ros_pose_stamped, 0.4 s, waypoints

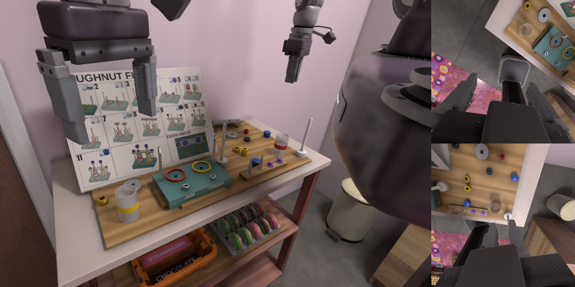R 312 -416 283, -1 0 -100, -9 -100 0, 23. L 389 205 320, 0 0 -100, 0 -100 0, 94. Base. Camera 148 371 438, 42 -76 -49, -85 -52 7
right_pose: {position: {x: 0.3121, y: -0.4164, z: 0.2831}, orientation: {x: -0.999, y: 0.047, z: 0.003, w: 0.001}}
right_gripper: {position: 0.0232}
left_pose: {position: {x: 0.3890, y: 0.2054, z: 0.3198}, orientation: {x: 1.000, y: 0.000, z: -0.002, w: 0.001}}
left_gripper: {position: 0.0940}
base: {forward: 0.0000, left: 0.0000, turn_left: 0.000}

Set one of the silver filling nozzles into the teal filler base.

right_pose: {position: {x: 0.3087, y: -0.3454, z: 0.2243}, orientation: {x: -0.987, y: 0.163, z: 0.000, w: 0.002}}
right_gripper: {position: 0.0234}
left_pose: {position: {x: 0.4081, y: 0.2522, z: 0.2994}, orientation: {x: 1.000, y: 0.000, z: 0.000, w: 0.000}}
base: {forward: 0.0006, left: 0.0003, turn_left: 0.001}
